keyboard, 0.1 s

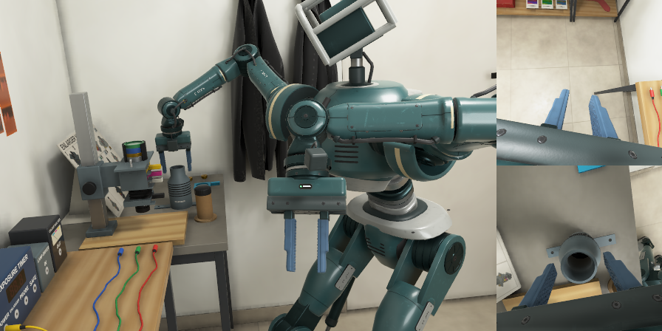R -270 427 1539, -1 99 13, 100 0 6, 72. L 58 324 614, -11 87 -48, -98 0 21, 32. Base. Camera 562, -2 27 96, 100 7 0

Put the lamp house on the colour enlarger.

R> f3
